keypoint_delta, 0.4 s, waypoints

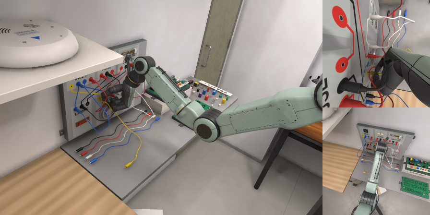R -173 616 907, -88 44 -19, 37 88 30, 0, tips 22 42 129, 25 66 131, 8 53 80, -14 50 72. Base. Camera 790, 7 55 83, 99 -13 0

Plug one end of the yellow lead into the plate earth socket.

R498500502501500500501500500t501508497i501493497m500500497r500501497 B500500500
